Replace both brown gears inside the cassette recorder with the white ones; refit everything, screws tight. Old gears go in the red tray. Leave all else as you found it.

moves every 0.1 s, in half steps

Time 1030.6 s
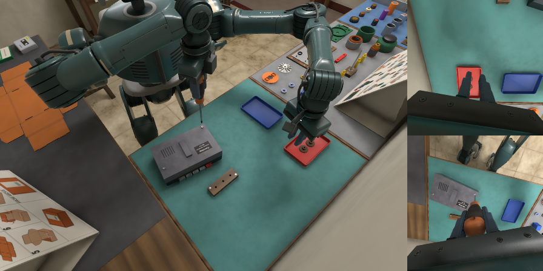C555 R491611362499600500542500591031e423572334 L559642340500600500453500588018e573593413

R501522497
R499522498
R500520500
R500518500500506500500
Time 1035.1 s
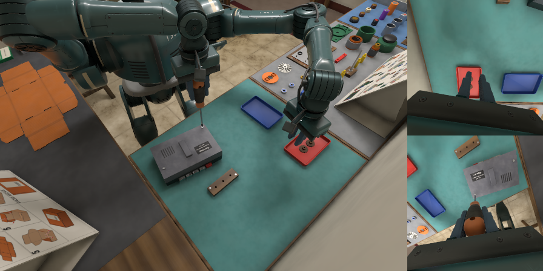C555 R491614362501600498412500452031e416550348 L559642340500600500453500588018e573593413

R498500501500382500500
R499500498500382500500
R499500498500384500500
R501500497500384500500e507534474
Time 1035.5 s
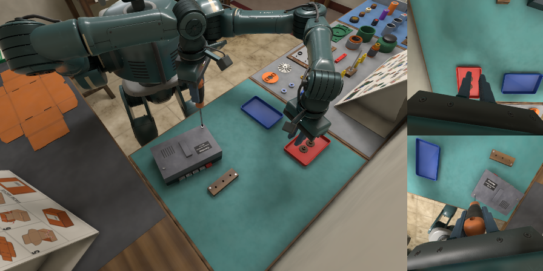C555 R490614362502600499478499403031e417558340 L559642340500600500453500588018e573593413

R501500497500384500500
R501498497500384500500e507524485
R502500499500384500500
R502500499500382500500
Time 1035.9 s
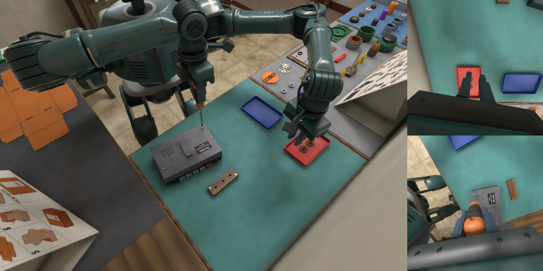C555 R491614361501600500557499418031e418564336 L559642340500600500453499588018e573593413

R502500499500384500500e513532482
R502500499500384500500
R503500501500382500500
R503500501500382500500
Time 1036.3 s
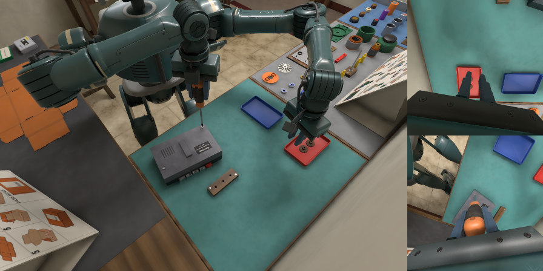C555 R491614361501600501599499488031e421572332 L559642340500600500453500588018e573593413

R503500501500384500500e514526492
R503500501500396500500e510512498
R503500501500412500500
R501500502500446500500
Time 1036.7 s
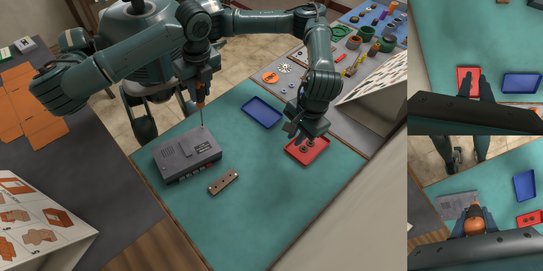C555 R492614362500600501581500558031e424576331 L559642340500600500453499588018e573593413

R500500500
hold
hold
R500498500498500501500
R500500500
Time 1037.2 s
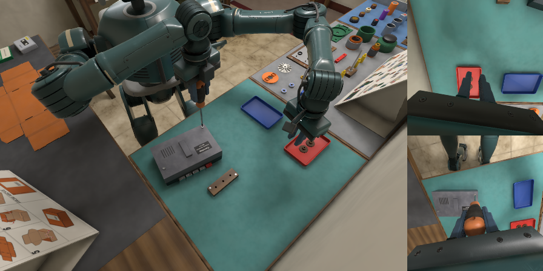C555 R492614362499600500576500565031e424576331 L559642340500600500453499588018e573593413

R500508500
R497514499500506500500
R497512499500534500500e492492501
R497506499500568500500e490480506
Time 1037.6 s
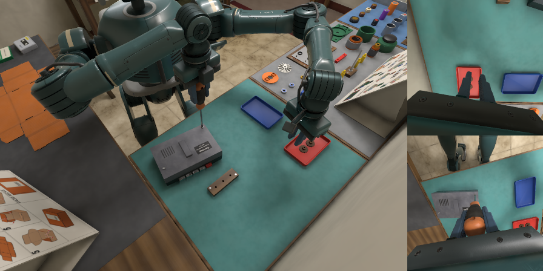C555 R491616362500600500581500558031e423576331 L559642340500600500453499588018e573593413

R498502501500594500500
R498502501500610500500
R498502501500618500500
R498502501500618500500e486466514
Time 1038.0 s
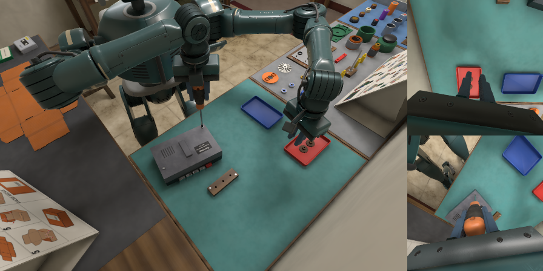C555 R491616361500600500599500488031e421571333 L559642340500600500453499588018e573593413

R498504501500618500500
R499504503500618500500
R499504503500618500500e489464521
R499504503500616500500
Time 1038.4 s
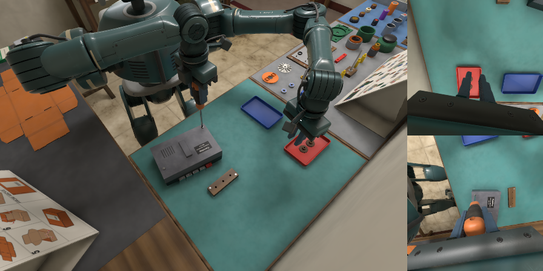C555 R491616361501600499557499418031e418563337 L559642340500600500453500588018e573593413

R499504503500616500500
R501504504500616500500e494462528
R501504504500616500500
R501504504500618500500
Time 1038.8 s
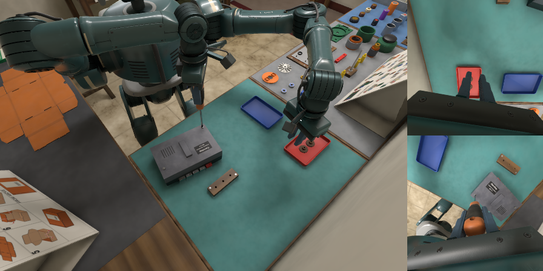C555 R490616362501600499477499403031e417555343 L559642340500600500453500588018e573593413

R501504504500616500500e498462539
R501504502500616500500
R503504501500616500500
R503504501500618500500
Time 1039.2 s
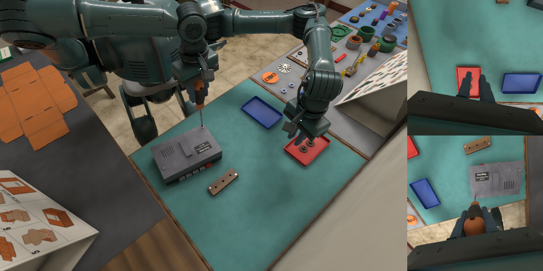C555 R491616362501600498413500451031e416548351 L559642340500600500453499588018e573593413

R503504501500618500500e507464553
R503504501500616500500
R503504501498616501500
R504504500498614501500
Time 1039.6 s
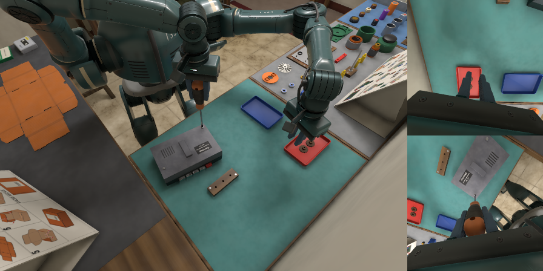C555 R491616362501600498406501533031e418541361 L559642340500600500453500588018e573593413

R502504499498604501500e510488532
R502504499500588500500
R501504497500554500500
hold
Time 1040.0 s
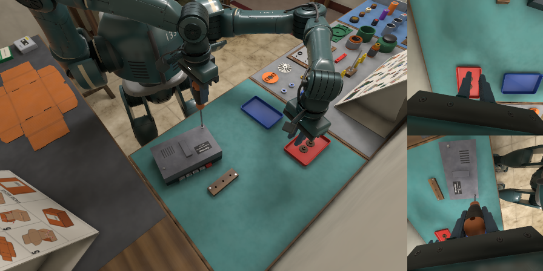C555 R491616361500600498441502581031e419539367 L559642340500600500453499588018e573593413

hold
hold
R500496500
R499488503500494500500
R499488503500464500500
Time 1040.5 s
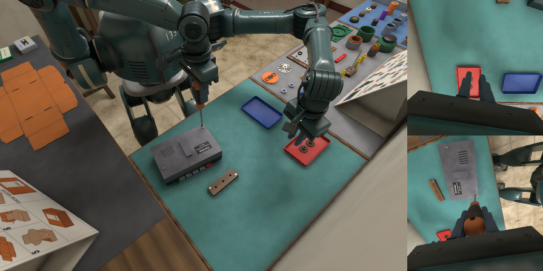C555 R491615361500600498442502581031e419539367 L559642340500600500453499588018e573593413

R498494501500430500500
R498500501500404500500
R498500501500392500500
R498500501500386500500
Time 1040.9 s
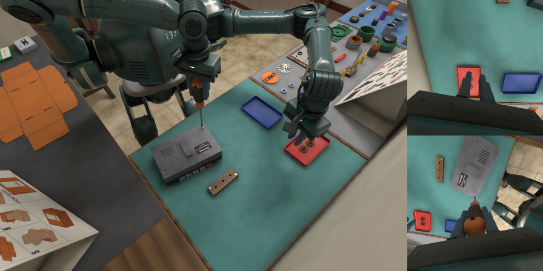C555 R491614362500600497406501533031e417543359 L559642340500600500453500588018e573593413

R497500499500384500500
R497500499500382500500
R499500498500382500500e497532458
R499500498500384500500
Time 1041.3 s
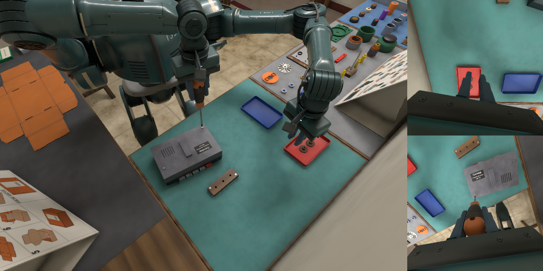C555 R491614362501600498412500452031e416550349 L559642340500600500453500588018e573593413

R500500500500384500500
R499500498500384500500
R499498498500384500500
R499498498500382500500e504534471
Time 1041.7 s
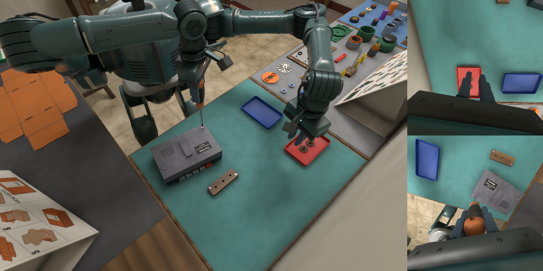C555 R490614362501600498477499403031e417558341 L559642340500600500453500588018e573593413

R499500498500384500500
R502500499500384500500 L500500500
R502502499501382502500
R502500499501384502500e513534482
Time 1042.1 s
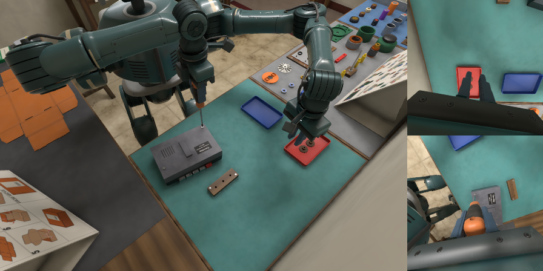C555 R491614361501600500557499418031e419565335 L559642340500600500453500588018e573593413

R502500499500384500500
R502500499500384500500
R502500499500384500500
R503500501500384500500e514528491
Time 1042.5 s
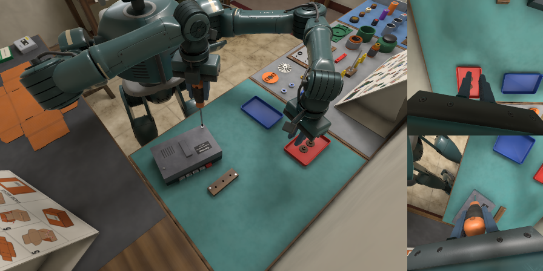C555 R491615361500600500599500487031e422573332 L559642340500600500453499588018e573593413

R503500501500384500500
R503500501500394500500e507504502
R503500501501412502500e501494504
R501498502500446500500
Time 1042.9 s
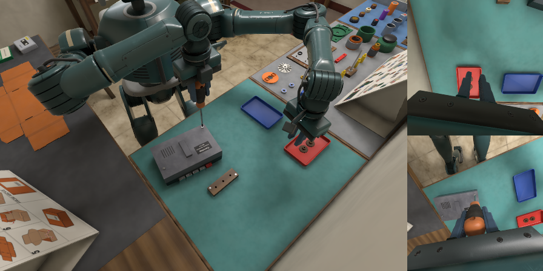C555 R492615362499600500582500558031e423575332 L559642340500600500453499588018e573593413

hold
R500500500500496500500
hold
hold
R497500499
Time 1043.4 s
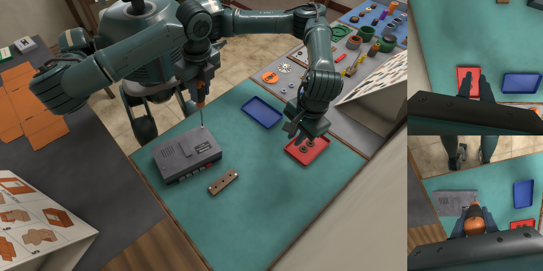C555 R492614362499600500576500565031e424575332 L559642340500600500453500588018e573593413

hold
R500508500
R500514500500506500500
R500512500498534501500
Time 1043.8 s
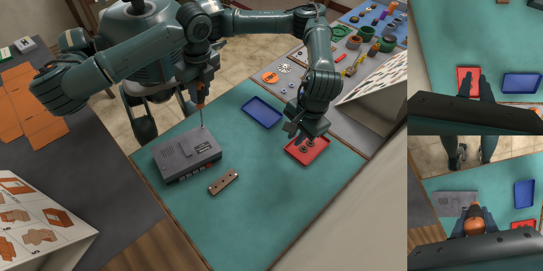C555 R491616362499600500577501564031e423575331 L559642340500600500453499588018e573593413

R498504501500568500500
R498502501500596500500
R497504499501610502500e487470511
R498504501501616502500
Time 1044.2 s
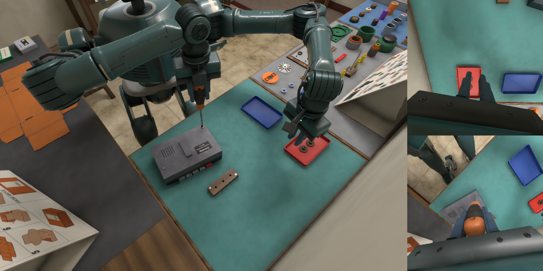C555 R491616361500600500600500509031e421571333 L559642340500600500453500588018e573593413

R496504501501616502500
R496504501500618500500
R496504501500618500500e486464520
R499504503501616502500
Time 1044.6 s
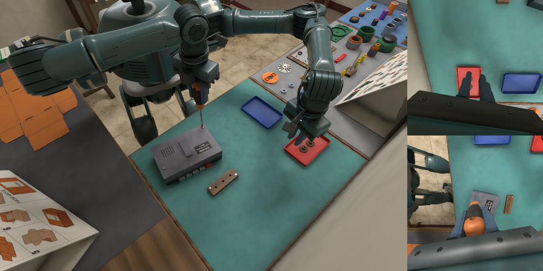C555 R491616361501600500573499432031e418564336 L559642340500600500453499588018e573593413

R499504503501616502500
R500504504501616502500e494460528
R500504504500618500500
R500504504500618500500
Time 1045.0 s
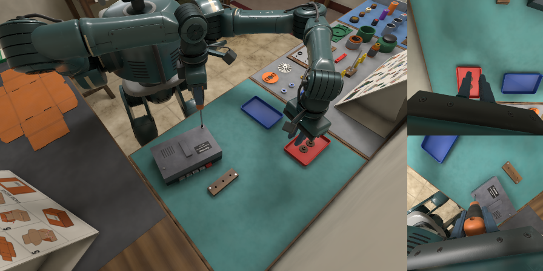C555 R490616361501600499498499400031e417556342 L559642340500600500453500588018e573593413

R501504504502616499500
R501504502502616499500e499464541
R503504503500616500500
R503504503500616500500
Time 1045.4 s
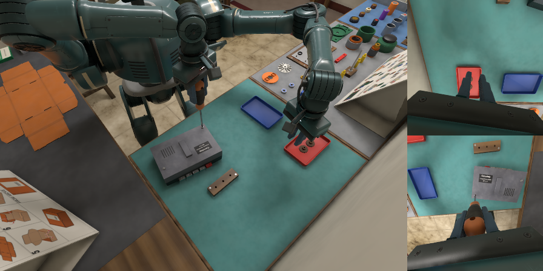C555 R491616362501600498425500434031e416549350 L559642340500600500453499588018e573593413

R503504503500618500500
R503504501500618500500
R503504501500616500500e511468556
R502504499500618500500
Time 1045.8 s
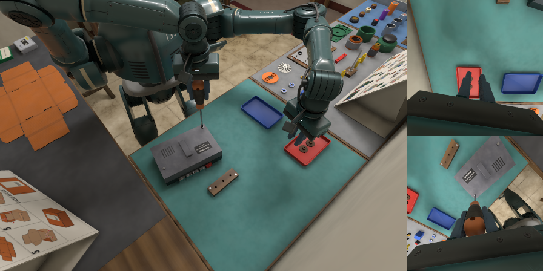C555 R491616362501600498401501513031e417542360 L559642340500600500453499588018e573593413

R502504499500614500500e511482539
R502504499500604500500
R502504499500588500500
R502504499498554501500
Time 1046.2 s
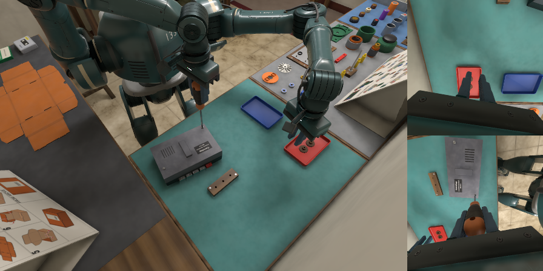C555 R491616361500600498435502576031e419539368 L559642340500600500453500588018e573593413

hold
hold
hold
R500496500
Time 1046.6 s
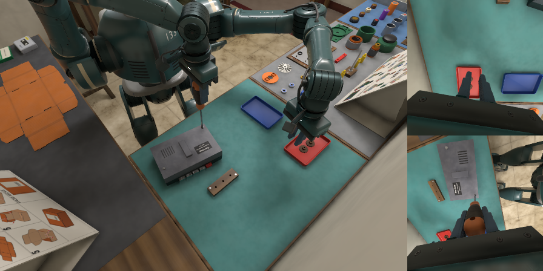C555 R491616361500600497443502582031e420538370 L559642340500600500453500588018e573593413

R500488500501494502500e496504489
R500488500501464502500e491514459
R498494501500430500500e487522443
R498498501500404500500
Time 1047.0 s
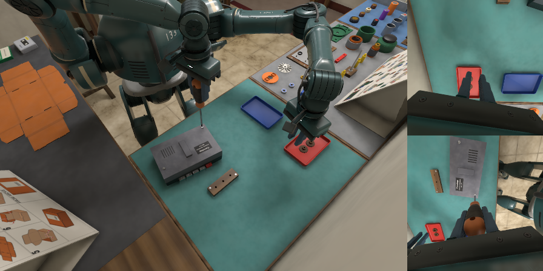C555 R491614361500600497419501559031e418540363 L559642340500600500453500588018e573593413

R498500501500392500500
R498500501500386500500
R498500501502382499500
R497500499500384500500
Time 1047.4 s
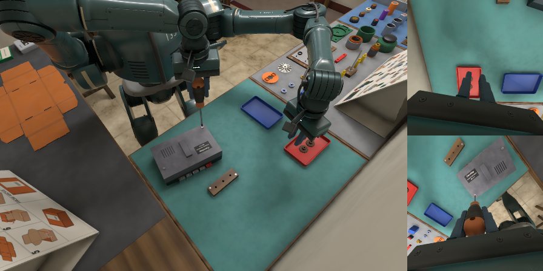C555 R491614362500600498402500481031e417547352 L559642340500600500453500588018e573593413

R497500499500384500500e498532460
R497500499500384500500
R500500500500384500500
R499500498500382500500
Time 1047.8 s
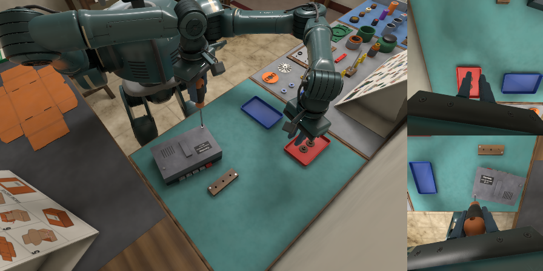C555 R491615362501600498448499414031e416554344 L559642340500600500453500588018e573593413

R499500498500384500500e505536468
R499500498500384500500
R501500497500382500500e507530478
R501500497501382502500e506526483
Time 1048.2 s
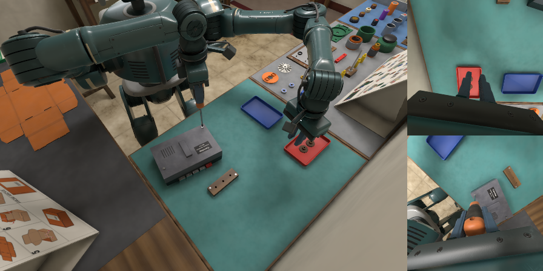C555 R491615361502600499529499404031e417562338 L559642340500600500453500588018e573593413

R502500499501384502500
R502500499500382500500
R502500499500382500500e511532483
R502500499500384500500
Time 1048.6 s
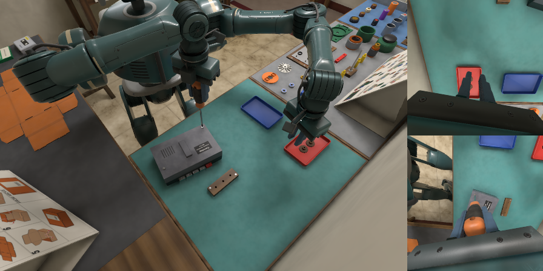C555 R491615361501600500590499457031e420568334 L559642340500600500453499588018e573593413

R503500501500384500500
R503500501500382500500
R503500501500384500500e514526492
R503500501501394502500
